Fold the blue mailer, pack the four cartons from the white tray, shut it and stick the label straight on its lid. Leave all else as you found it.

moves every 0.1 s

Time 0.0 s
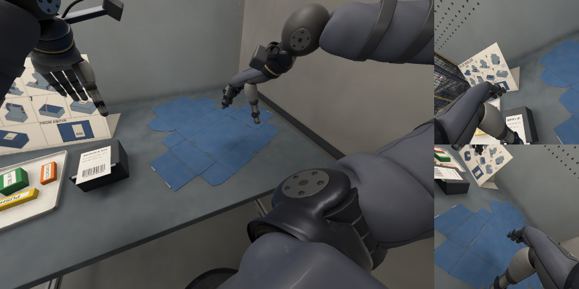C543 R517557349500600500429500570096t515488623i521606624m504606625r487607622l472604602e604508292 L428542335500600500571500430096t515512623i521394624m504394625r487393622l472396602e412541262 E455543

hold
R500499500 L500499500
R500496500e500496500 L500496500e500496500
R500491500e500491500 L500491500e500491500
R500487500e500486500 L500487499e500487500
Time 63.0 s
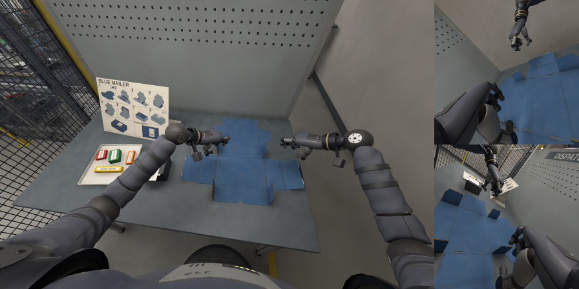C551 R578631349480597514421475556030t516516607i516578607m506543574r490540566l479539559e613607255 L501631352521597512416524451029t516484607i516422608m506457575r490460566l479461560e417615283 E504551

R513514498 L473514504499500501500
R519520496499501498500 L460520504499501501500
R523525494499502498500 L452524504499502501500e474496484
R526529494499502498500 L449526505499501502500
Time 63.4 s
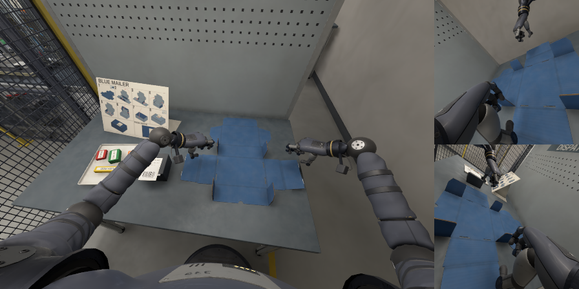C551 R587641347483598513422479558030t516516607i516578607m506543574r490540566l479539559e614607252 L482641354519598510415522452029t516484607i516422608m506457575r490460566l479461560e407613278 E504551

R526531495498501498500 L450528505499501502500
R522531497 L456533505499501502500
R516530499 L463536505
R511524499 L474534502
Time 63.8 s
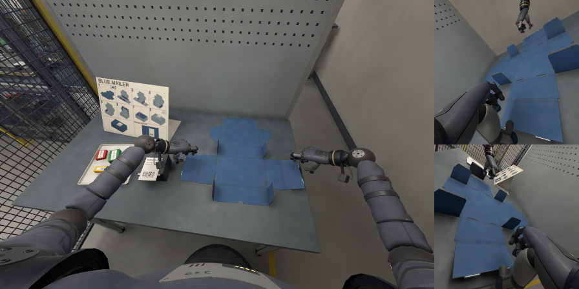C551 R596654345484598511422480559030t516516607i516578607m506543574r490540566l479539559e612608251 L464655356517598509414519453029t516484607i516422608m506457575r490460566l479461560e400612272 E504551

R507516499 L485526501
R504508499 L494514500
hold
R500500500
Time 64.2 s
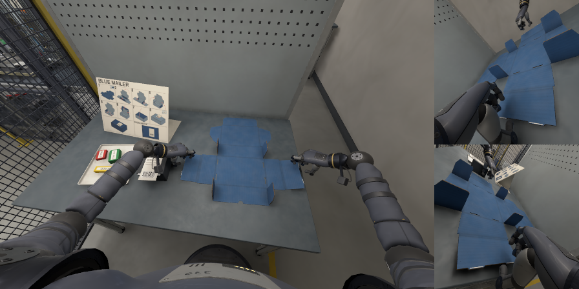C551 R597657345484598511422480559030t516516607i516578607m506543574r490540566l479539559e611609251 L461661356517598509414519453029t516484607i516422608m506457575r490460566l479461560e400612271 E504551

L500500500
R500501500 L500501500
R500506500 L500506500
R499511500 L501512500
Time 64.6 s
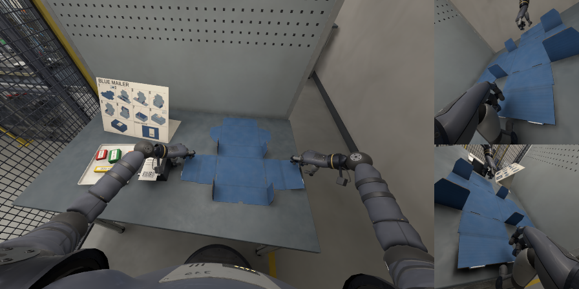C551 R597659345484598511422481559030t516516607i516578607m506543574r490540566l479539559e611609252 L461663356517598509414519453029t516484607i516422608m506457575r490460566l479461560e401613271 E504551

R499513500 L501514500
R499512500 L501512500
R497507500 L503508499
R494502501 L506502499500501500500
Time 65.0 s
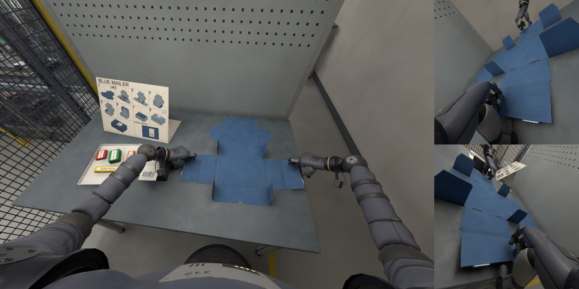C551 R596663345484598511422481559030t516516607i516578607m506543574r490540566l479539559e609611252 L463667356517598509414519453029t516484607i516422608m506457575r490460566l479461560e403614271 E504551

R493500500 L506500499
R493499500 L506500500
R494500500 L506500500
R495500501 L506499499
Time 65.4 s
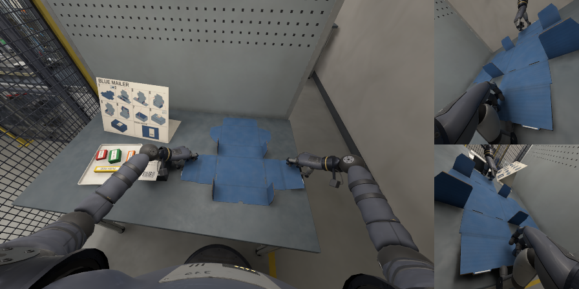C551 R594663345485598511422481559030t515515607i516578607m506543574r490540566l479539559e609611252 L464667356516598509413519454030t515484607i516422608m506457575r490460566l479461560e404615271 E504551

R495500501 L505498499
R495499501 L505497500t502499500
R495498500501501502500t502502499 L505494500501500498500
R495496500503501503500 L504491499502500496500t503499500
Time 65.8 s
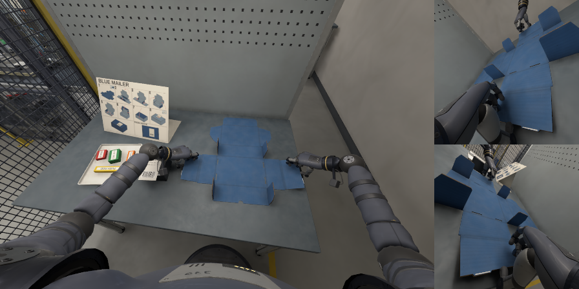C551 R593662346484598513422479559031t514515607i516578607m506543574r490540566l479539559e609611251 L465665356518598510414521454031t514485607i516422608m506457575r490460566l479461560e403615271 E504551

R495495500504500505500t503503499 L505489498503500494500t504498499
R495494500505500508500 L505488498504499492500
R495492500506500509500t504502499 L506487499504499490500
R494493499506500509500 L507487498504500490500t504498499
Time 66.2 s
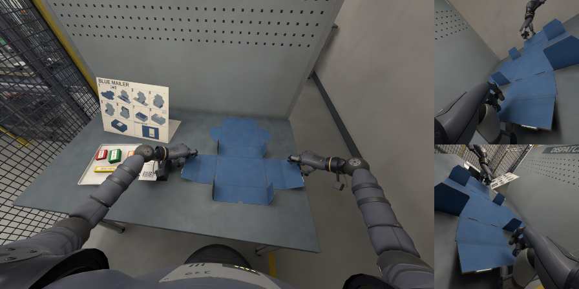C551 R592658346474594521425467557029t515516607i516578607m506543574r490540566l479539559e608613250 L466659356529594516417533455030t515484607i516422608m506457575r490460566l479461560e402615268 E504551

R495497500504500506500 L506492499503500494500t504498499
R496501500 L505498499t505498499
Rt504501500
hold
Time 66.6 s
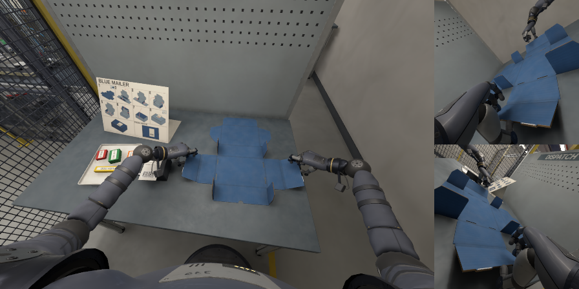C551 R592657346471593523426463556029t515517607i516578607m506543574r490540566l479539559e608613249 L467657356532593518418537456029t516483607i516422608m506457575r490460566l479461560e402616267 E504551

R495501500 L504501499500500498500
R493497500502500503500 L507497499501500496500
R492492500504500506500 L509492498502500494500t503500500
R490489500506500509500 L511488498504500491500
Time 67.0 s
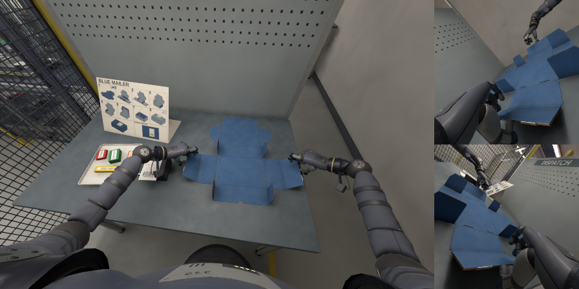C551 R590654346466590527428457554029t516517607i516578607m506543574r490540566l479539559e607614248 L469654356538590520420543457029t517483607i516422608m506457575r490460566l479461560e402616266 E504551

R489489500507500511500 L512488498506500489500t503501500
R488489500507500511500t503500500 L513488497506500488500
R487488500507500510500 L514488497506499489500
R486488500508501509500t501500500 L513488497506499489500t500501500
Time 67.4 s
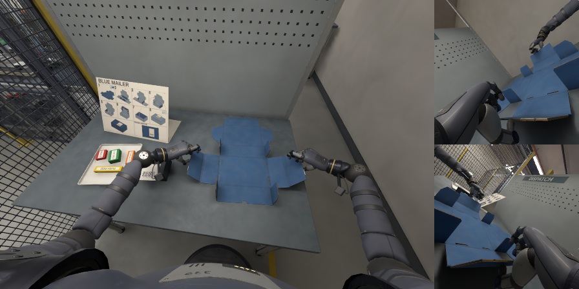C551 R585648346453581536435441548029t519517607i516578607m506543574r490540566l479539559e603617246 L474648355552581528429559462029t519484607i516422608m506457575r490460566l479461560e406620261 E504551

R485492499507501509500r500500501 L515492497505500490500
R485500502t499500499 L514500500t499501500
R486507505500500500500 L514507503500500500500t499500500
R488510504 L512509502t499500500
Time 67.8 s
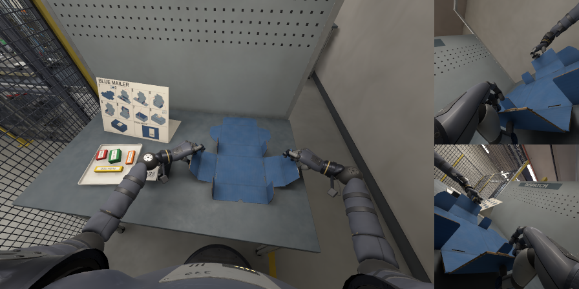C551 R579648348450577540439436546031t516515607i516578607m506544574r490540566l479539559e599620246 L480648356556577531432564464032t515486607i516422608m506456575r490460566l479461560e411623260 E504551

R489509502498500499500t500500499m501500500 L512508500498500501500
R488503502497500498500t501501499 L512502500498500502500t502498499
R486494503497500497500m501498499r500501500 L513493500497500503500t504496499
R483488503496501497500t504503499m500498499 L517487499496499505500
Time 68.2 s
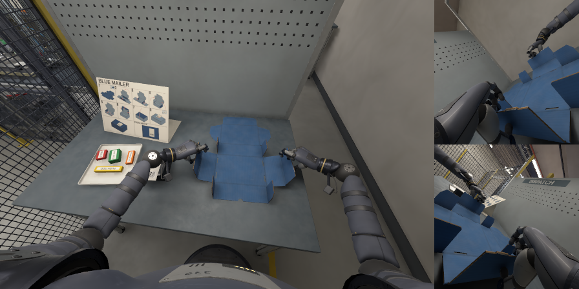C551 R576646348454581537435441548033t513513607i516578607m507545576r490540566l479539559e599620245 L483647356551581528428558462034t511487608i516422608m506455576r490460566l479461560e411622262 E504551

R478485503494502496500 L522483499495498506500t507495498m501502498
R473486504493503494500t506505498m500497499 L528484499494497506500t508494498
R468488505493503493500t508505498e507495503 L533487499494497507500t509493497
R465494506492504494500t510506498r500499500 L537492499493496507500t511493497m500503498
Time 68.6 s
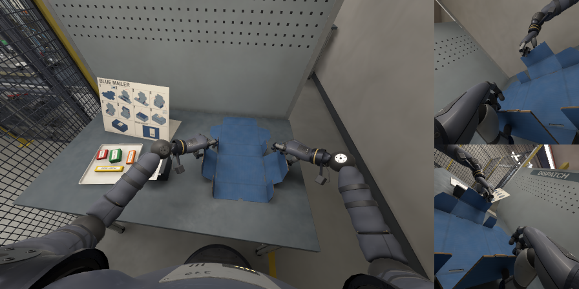C550 R566638350467589531430455555034t509513608i516578607m506546576r490541566l479539559e604617247 L493639356538589525422545457035t508487608i516422608m506454576r490459565l479461560e410619271 E504551

R465500507491505495500r500499500 L539499500492495507500t513492496m500504498
R465507508491505496500t512507497m500496498 L538506501492495506500t514491496
R467512508491504497500t513508496 L535512501492495505500t516491495m500505498
R479516506t514508495m500496498 L522517502492497502500t516491494m500505498
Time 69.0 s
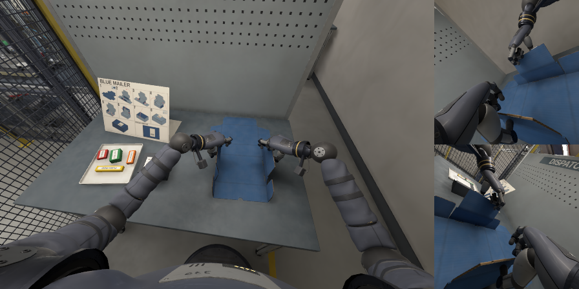C550 R553636351477594525429467562027t518519606i516578607m506543575r490540564l479539559e603616253 L507637355526594521420533450026t519480606i516422608m506456575r490460564l478461560e422620279 E504551

Rt509505496 Lt509496495m500505497
R499506502498501502500t504501497r500499503 Lt506499497r500501503
Rt504499498m500499499 Lt504500498
Rt503498499m500500499r500500503 L500500498499499499500t503502499m500502497r500500503
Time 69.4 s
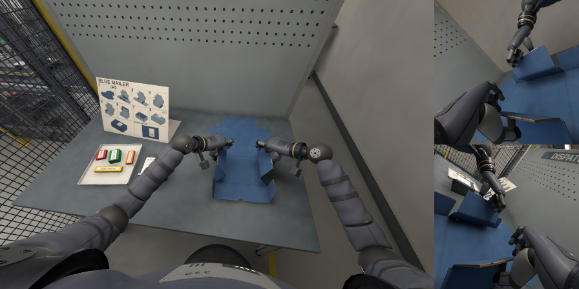C551 R552639351476594523429467563024t522521605i516578607m506542574r490539565l479539559e601617252 L507639354527595519420533449024t524479605i516422608m506458574r490461566l479461560e423621278 E504551

R500501500t502497499 Lt502502499
Rt501497500 Lt501503499m500501498r500499502
R502501501t500496500m500500499r500501502 L499501501t500504500
R510498499499500500500t499496500m500501499 L491497501499500500500t498504500m500500498
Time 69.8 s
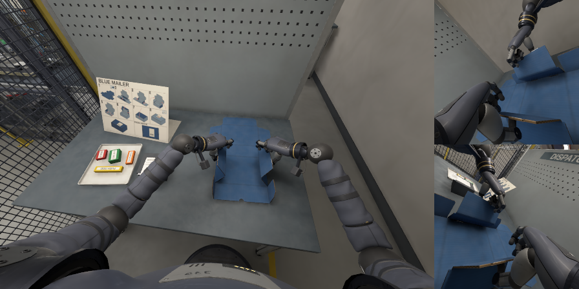C551 R552638351476594523430467563027t523518606i516578607m506542574r490539566l479539559e601617252 L507638354527595518421533449026t524481606i516422608m506459573r490460566l479461560e423621278 E504551

R519494498499498500500t495497500r500501502 L482494502499501500500t497504500
R527492499498497499500t494498500 L474492503499503501500t493503500
R531491499497496498500t495499500 L470490504498504502500t494502501
R526488499496495496500t497499500m500500501 L473488504497505504500m500498502r499499502
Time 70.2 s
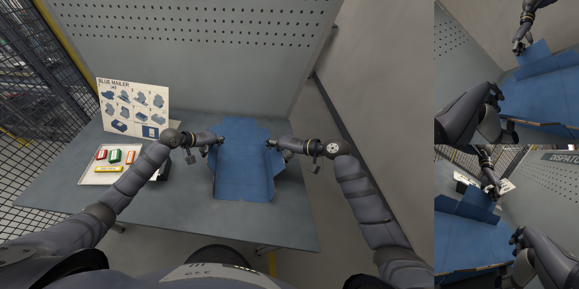C551 R564634349477595519426470560029t517516607i516578607m506543573r490540568l479539559e607613252 L496634355525595515418530452029t517484607i516422608m506459571r490460567l479461560e415617278 E504551

R519486499495496495500r500500499 L481486502496505506500t498500500r499499501
R510490499497498496500 L490490501m500498503r500500499
R504496499 L497496500499501502500
hold
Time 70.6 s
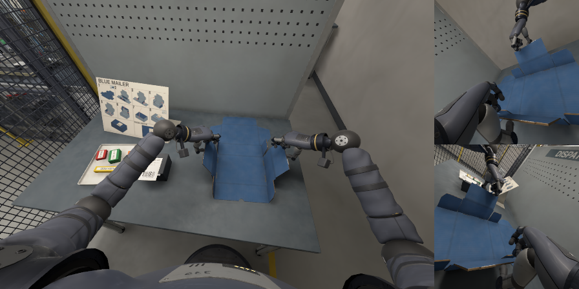C551 R568631349481597515423476559030t516516607i516578607m506543574r490540567l479539559e611609254 L492631355521597511415524454030t516484607i516422608m506456574r490460567l479461560e412613282 E504551

Lr500500499
L499501500
R504500500 L495500500
R508499499 L491499501
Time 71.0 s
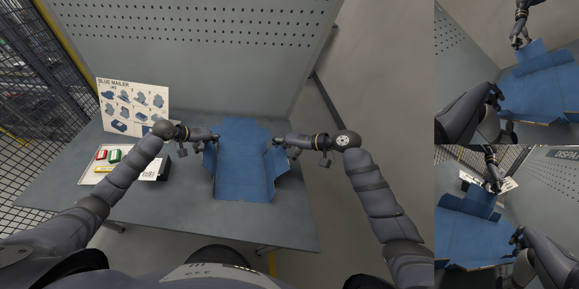C551 R569630349481597515423476559030t516516607i516578607m506543574r490540567l479539559e611608254 L490631355521597511415524454030t516484607i516422608m506456575r490460566l479461560e411613282 E504551

R512497499 L488496501
R514494499 L487494501
R512490499 L488490500
R509488499 L490488501
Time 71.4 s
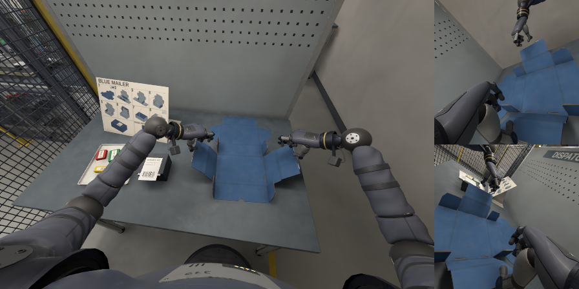C551 R574627348481597515423476559030t516516607i516578607m506543574r490540567l479539559e613607254 L485627355521597512415524454030t516484607i516422608m506456575r490460566l479461560e407611282 E504551

R505491500 L495492501
hold
R500500500 L500500500
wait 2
Lt501502504i500497506m500500504r500500501
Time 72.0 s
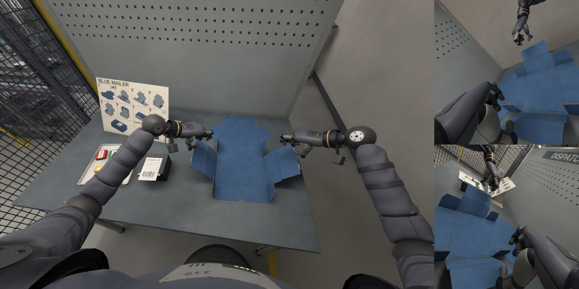C551 R575626348481597515423476559030t516516607i516578607m506543574r490540567l479539559e614605254 L484626355521597511415524454030t516484607i516422608m506456575r490460566l479461560e406610282 E504551

Lt503509512i501488514m499497520r500502512l501501504
Lt499518516i502478516m498475542r499492537l501500525
Lt498523512i504477509m498452544r496459553l497477546
Lt498519505i505486503m499443529r498432541l492442540
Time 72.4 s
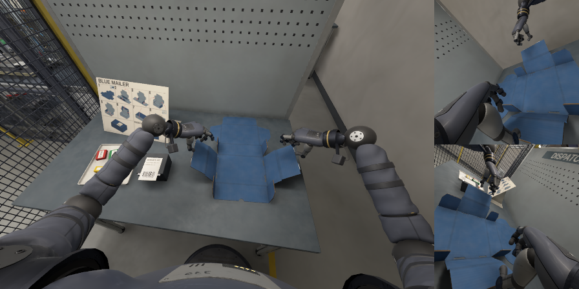C551 R575626348481597515423476559030t516516607i516578607m506543574r490540567l479539559e614606254 L484626356521597511415524454069t516501623i518400625m504435616r489452604l479461586e406610282 E504551

Lm500460509l492437517
Lt500505499i502499500m500480500r501475501l497461499
Lr500491498l500484494
Ll500494497
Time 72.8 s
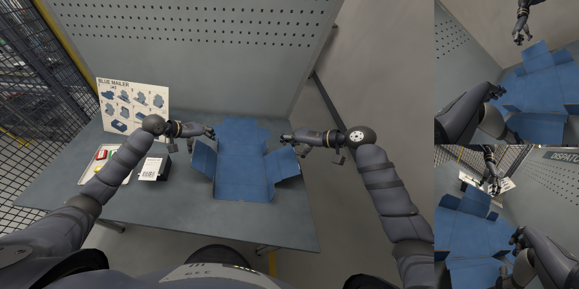C551 R575626348481597515423476559030t516516607i516578607m506543574r490540567l479539559e614606254 L484626356521597511415524454096t516512623i521395624m504395625r488398623l472400605e406610282 E504551

Lm500499500
Rt501498504i500503506m500500505
Rt503491512i500512514m499502520r500498511l501499504
Rt499482516i502522516m498523542r498508537l501501526
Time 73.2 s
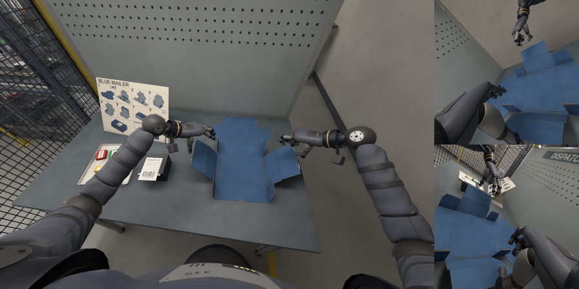C551 R575626348481597515423476559035t517513612i516583614m506543581r490539569l479538560e614606254 L484626356521597511415524454096t516513623i521394624m504394625r487393622l472396602e406610282 E504551

Rt498477512i504523510m498555545r497539554l497524546
Rt499481505i505514503m499553530r495565542l492559540
Rt500489500m500537509r497559518l492560518
Rt499496499m500518500r501533500l496542496
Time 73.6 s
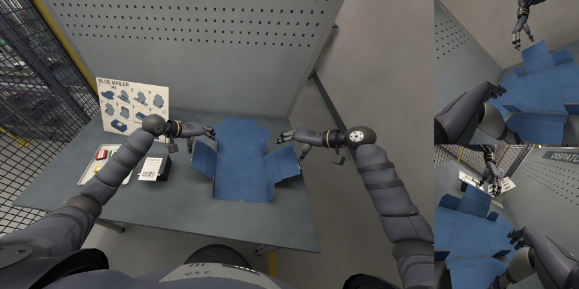C551 R575626348481597515423476559096t516489623i520606624m504597626r486596624l472588609e614606254 L484626356521597511415524454096t516513623i521394624m504394625r487393622l472396602e406610282 E504551

Rr502511498l500513495
R500500499500499500500t499505501i500496501m500496499r502498499l500494502 Lt499496501i500504501m500505500r500504500l500503502
R503501498502496501500t500512501i500488501m500489499r500489499l500489504 L497501499502504498500t499488501i500512501m500513500r500512500l501509505
R507502497504492503500t500515501i500487501m500489500l500492503 L493502497504508497500i500512501m500513500
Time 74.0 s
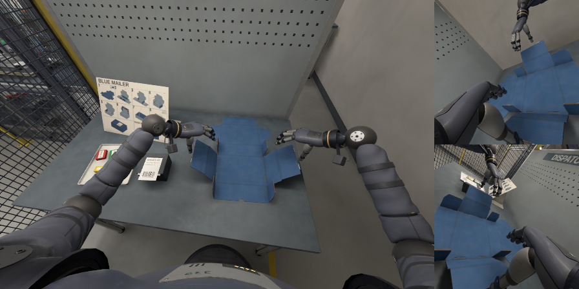C551 R575626348480597516422475557091t515493624i521600626m504598625r488601622l472592608e614606254 L484626355522597512414525456094t515508624i521400626m504399625r487398622l472399604e406610281 E504551

R509503496505490503500t500513500i500488500m500488500r500489500l500491501 L491503496504509496500t500487500i500512500m500513500r500511500l501509504e494502492
R509504496505489503500t500512500i500489500m500488500r500487500l500486501 L490503497504510495500t500487500i500511500m500513500r500511500l500508503e495502492
R509505496505488504500t500513500i500489500m500488500r500487500l500487500 L490503497505511495500t500486500i500511500m500512500r500511500l500509502
R510504496506488504500t500513500i500489500m500488500r500488500l500494500 L490504497505512496500t500487500i500511500m500512500r500511500l500512501
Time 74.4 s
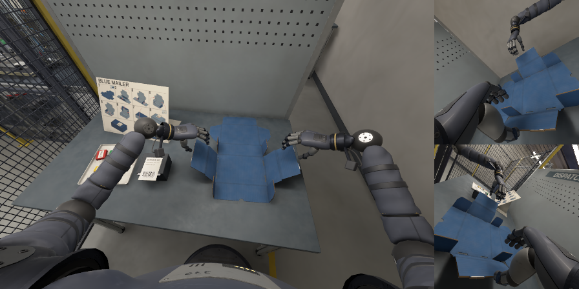C551 R579627346472594519415466540059t515510624i521584626m504584625r487585621l472578609e614606254 L480627354531594515410534472061t515491624i521415626m504416625r487413622l473411609e403610278 E504551

R510503496506489503500t500511500i500489500m500488500r500488500l500495500 L491504497505512496500t500488500i500511500m500512500r500512500l500512500
R510503496505489503500t500509500i500489500m500493500r500489500 L490503497505511495500t500490500i500511500m500510500r500512500l500511500
R509504496505488504500t500506499i500496499m500498499r500494500l500498500 L490504497505511495500t500493500i500506500m500505500r500505500l500504500
R509504496505488504500t499500500i500497500m500497500l501499500 L490504497505511496500t500498500i500504500m500503500r500505500l500504500
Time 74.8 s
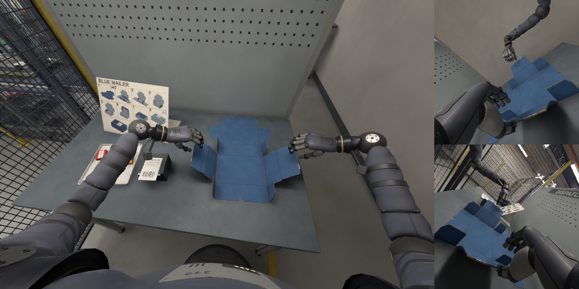C551 R583629345463590522412458521035t515522624i521572625m504573625r487572621l472573609e613606256 L476629353540590516410542491036t515479624i521428626m504428625r488426622l473425609e402611277 E504551

R509504497505488503500t500503499i500496499m500498500r500499500 L491505497505512496500t500501500i500501500m500499500
R509505497506489503500t501515496i500490498m500495499 L492506497505512496500t501495499i500505499m500502500
R506508497505489504500t501504500i500498500m500499500 L495507497504510495500t500498500i500501500m500501500
R503510497504490504500t501511498i500495499m500497499 L498510497504509496500t500494499i500504499m500502500
